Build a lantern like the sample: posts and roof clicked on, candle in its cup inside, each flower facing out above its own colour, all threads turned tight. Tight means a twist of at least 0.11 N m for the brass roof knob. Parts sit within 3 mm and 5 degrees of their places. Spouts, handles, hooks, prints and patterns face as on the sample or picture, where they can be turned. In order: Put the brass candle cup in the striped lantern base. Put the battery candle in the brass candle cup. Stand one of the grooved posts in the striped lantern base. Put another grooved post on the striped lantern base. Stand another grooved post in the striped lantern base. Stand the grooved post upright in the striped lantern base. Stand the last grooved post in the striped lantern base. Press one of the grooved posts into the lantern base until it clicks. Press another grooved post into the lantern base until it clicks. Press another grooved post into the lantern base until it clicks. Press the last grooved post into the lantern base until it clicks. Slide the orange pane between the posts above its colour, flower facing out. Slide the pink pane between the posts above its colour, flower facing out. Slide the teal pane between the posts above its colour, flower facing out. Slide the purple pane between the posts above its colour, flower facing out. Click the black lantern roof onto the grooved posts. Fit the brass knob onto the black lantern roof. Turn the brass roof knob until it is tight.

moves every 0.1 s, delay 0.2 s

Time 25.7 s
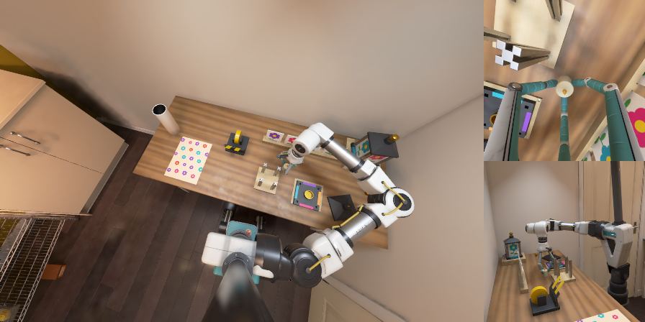C569 R564712322500600500545500589032t500478699i520512699m481511699e630646264

R527469457
R534472448
R536474444
R536476443
R536478443
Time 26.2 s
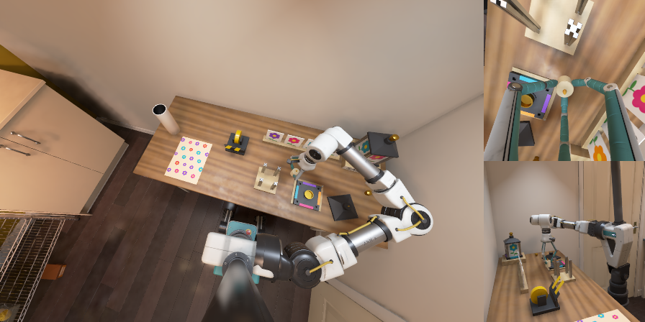C569 R574700307500600501545499589032t500478699i520512699m481511699e638643246

R536480443
R530491451
R520510466
R510524481
R503529493
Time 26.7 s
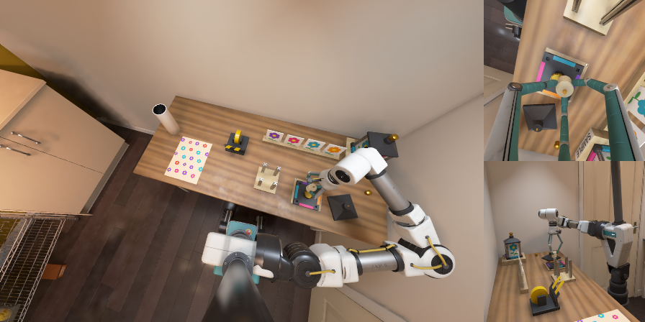C568 R588695286500600501545499589032t500478699i520512699m481511699e642646221

R500523497
hold
hold
hold
hold
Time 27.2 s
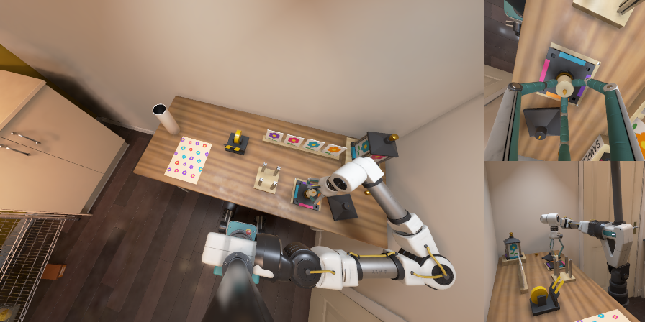C569 R589703284500600500545500589032t500478699i520512699m481511699e642648216

R499499500
R499501500
R499503500
R499504499m518490493
R499505499
R499506499
R499506499
